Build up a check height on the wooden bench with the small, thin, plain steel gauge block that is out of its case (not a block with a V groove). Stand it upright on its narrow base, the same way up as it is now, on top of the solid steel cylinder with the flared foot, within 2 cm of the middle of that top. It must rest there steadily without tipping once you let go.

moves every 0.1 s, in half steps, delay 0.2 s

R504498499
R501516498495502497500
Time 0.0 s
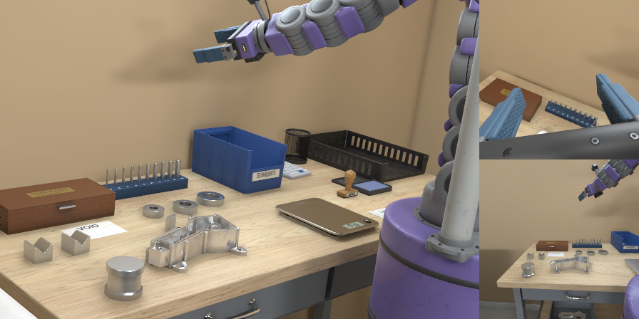C516 R491559669417530547537465586094e592505639

R499548494490502492500
R496576491485504489500
R496592491481506488496
R497600486478506485500e451530511
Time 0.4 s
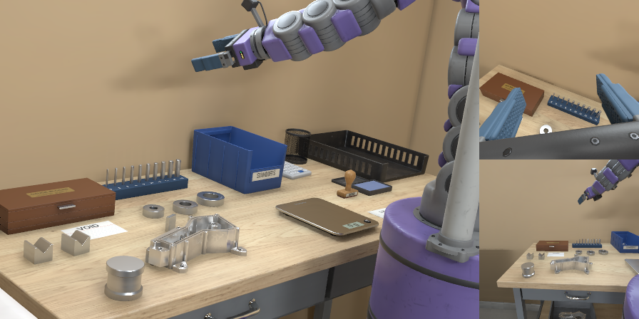C516 R490567669419535547536468588094e590506639

R497602486478506485500e446530506
R499600486478506485500
R499602486478506485496
R499600486480506484500
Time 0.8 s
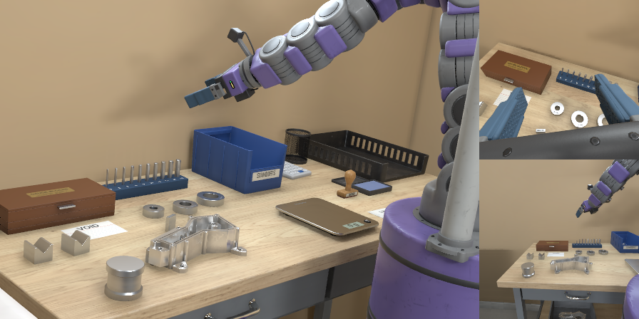C516 R489589666425550543538478590090e580513642

R501598485480506484500
R502600483480506484500e444542507
R502598483480506484496e444542505
R502598483480506484500e444546507
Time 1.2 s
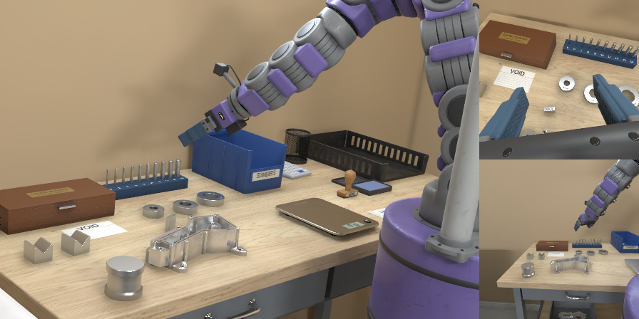C516 R488611663434565537540488591086e570523646

R502594483480508486500e446550506
R503582487483506488500e452544505
R504566489485504489500
R506542490490502494500
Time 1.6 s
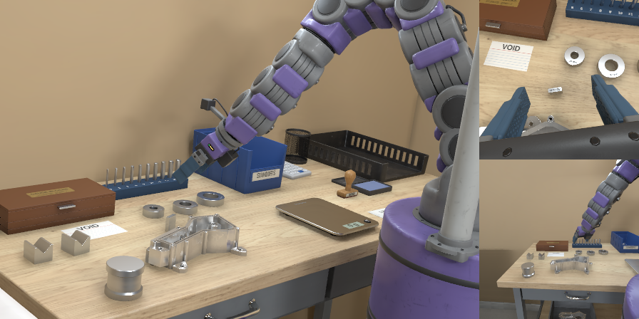C516 R488633660444577530544497590082e558533647

R505514497498502499497
R504496501500502500497
R502494501500500500497
hold
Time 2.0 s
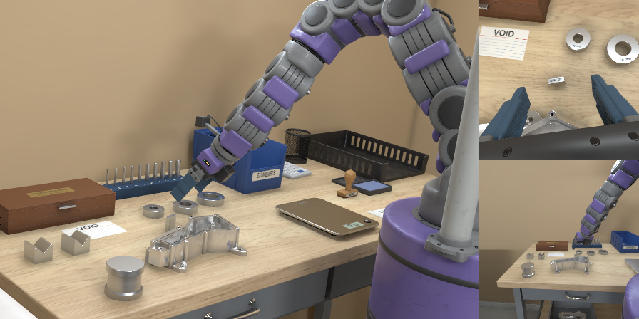C516 R488641658447581527545500589079e554538648

hold
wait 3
R504496501
R504494501
R504494501
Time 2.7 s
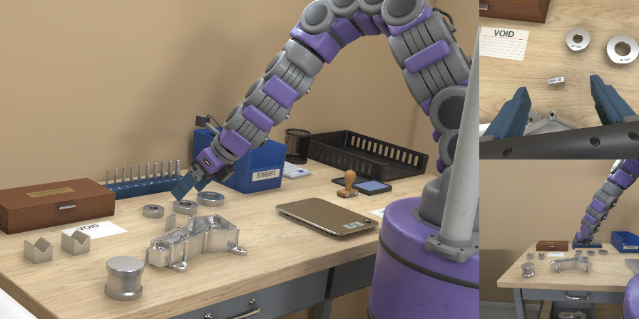C516 R488640658447581527545500589079e553538648

hold
hold
R496522499500500500495
R487548497500500500488
R479562499500498500500
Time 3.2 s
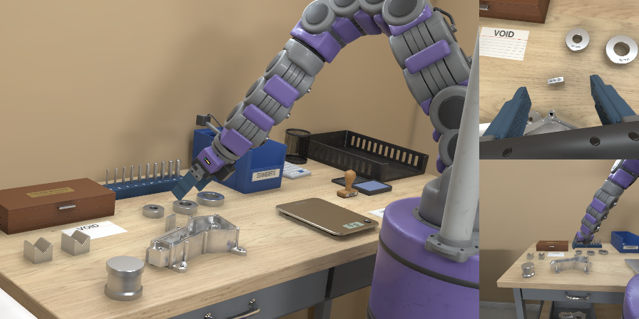C516 R489640659447581527545500589079e554538648

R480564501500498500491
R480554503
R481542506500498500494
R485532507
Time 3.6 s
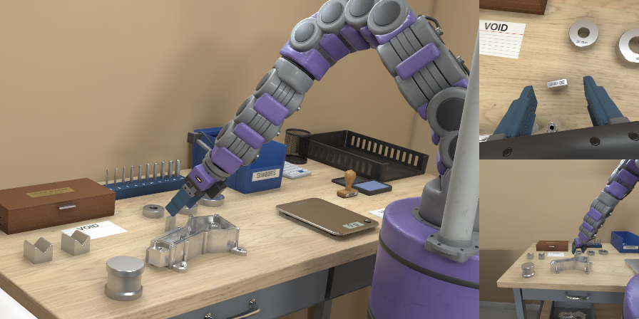C516 R485650659448581526544500590063e549550649

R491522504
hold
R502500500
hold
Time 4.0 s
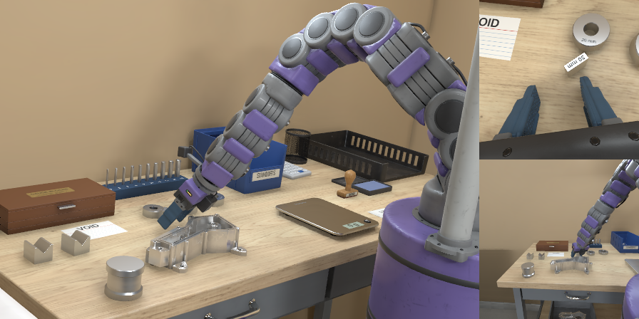C516 R480660660448581525543500590054e545557649

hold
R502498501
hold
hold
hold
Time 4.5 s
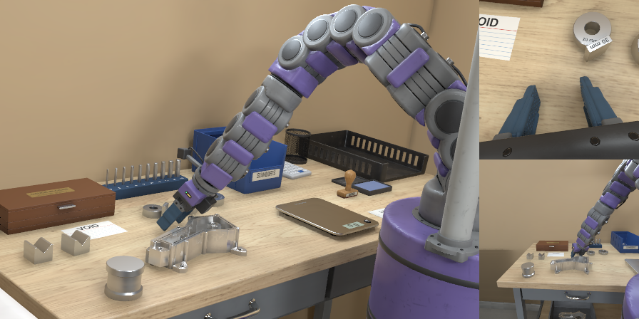C516 R480660660447581526544500590054e545558649

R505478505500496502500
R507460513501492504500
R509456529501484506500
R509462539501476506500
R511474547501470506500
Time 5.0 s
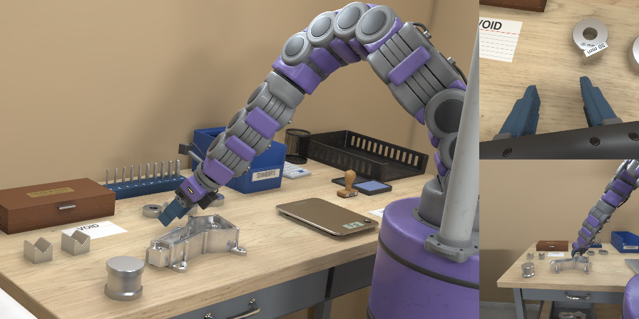C516 R480657661446580525541500591054e547555651

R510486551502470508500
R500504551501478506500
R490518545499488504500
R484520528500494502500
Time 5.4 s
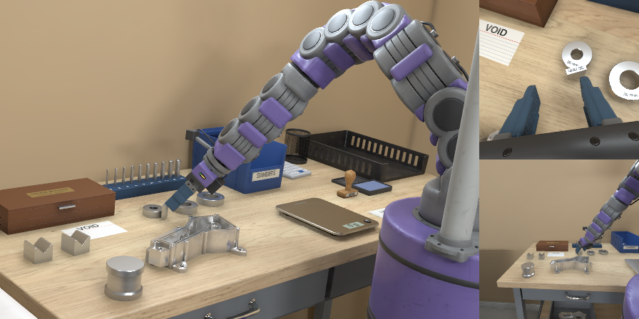C516 R481651671438577514522500597054e558554662

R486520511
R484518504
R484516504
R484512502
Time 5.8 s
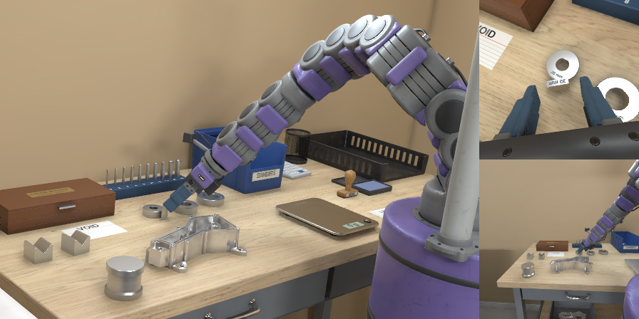C516 R479655677437577510516500599054e557562662

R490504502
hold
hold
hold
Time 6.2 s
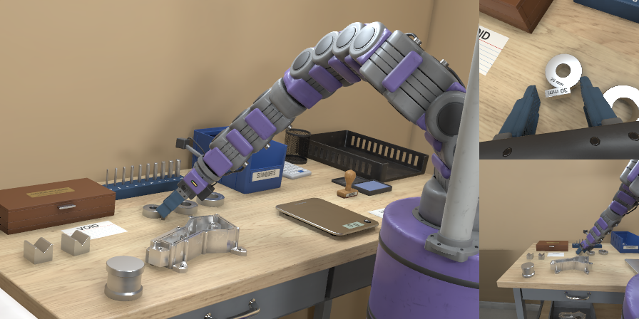C516 R475659678437577510516500599054e553565659

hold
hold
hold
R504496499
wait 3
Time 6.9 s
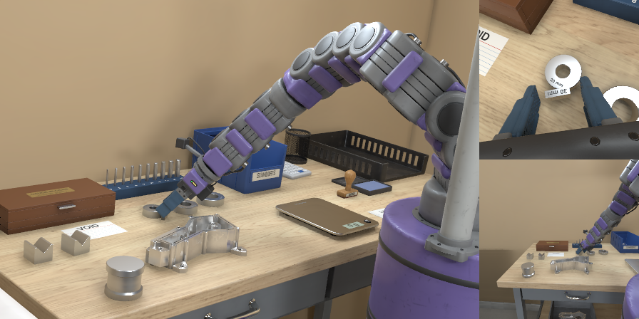C516 R475659678437577511517500599054e553565659

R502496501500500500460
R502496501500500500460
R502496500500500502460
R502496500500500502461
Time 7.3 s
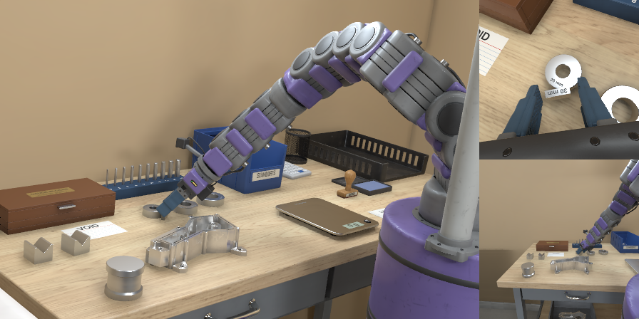C516 R475659678437577511516500599044e553565659

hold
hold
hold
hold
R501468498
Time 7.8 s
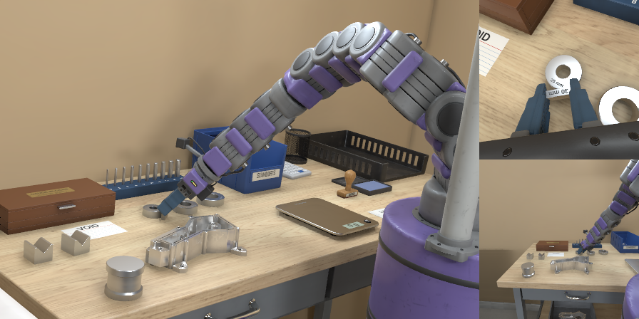C516 R475659678436576511516500599029e553565659

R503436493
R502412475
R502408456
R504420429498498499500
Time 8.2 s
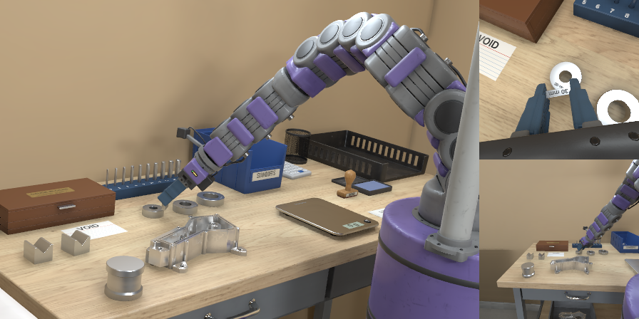C516 R475651677436576512517499599029e554559661

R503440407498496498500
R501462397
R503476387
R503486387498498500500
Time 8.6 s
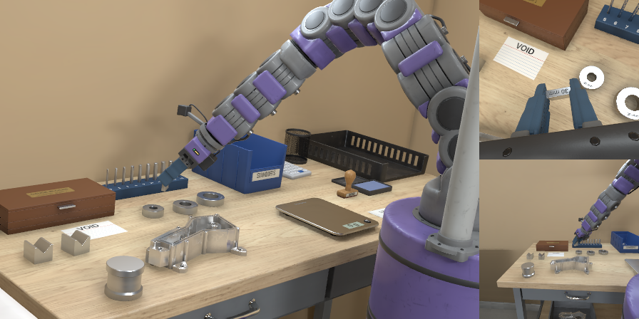C516 R475636662436576511516500599029e555542656

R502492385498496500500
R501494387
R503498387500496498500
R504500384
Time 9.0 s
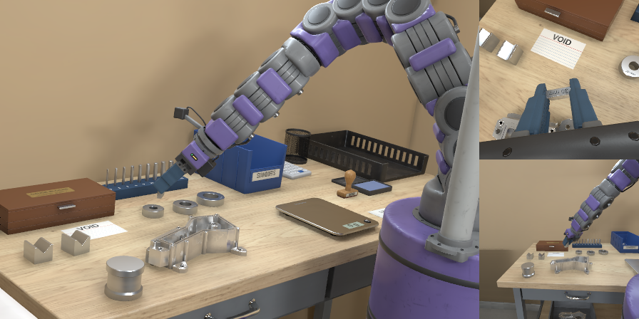C516 R475633638436576509515500599029e554540647

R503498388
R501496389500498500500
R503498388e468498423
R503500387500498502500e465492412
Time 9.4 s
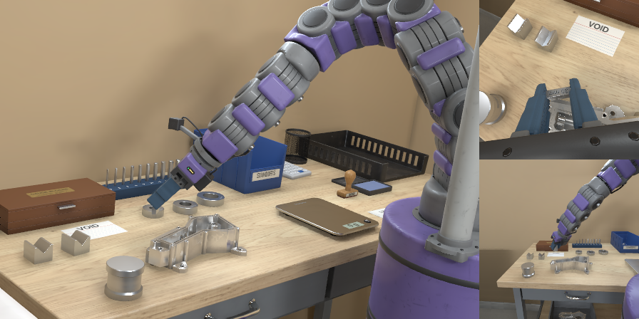C516 R475634614436577508513500599029e550542634

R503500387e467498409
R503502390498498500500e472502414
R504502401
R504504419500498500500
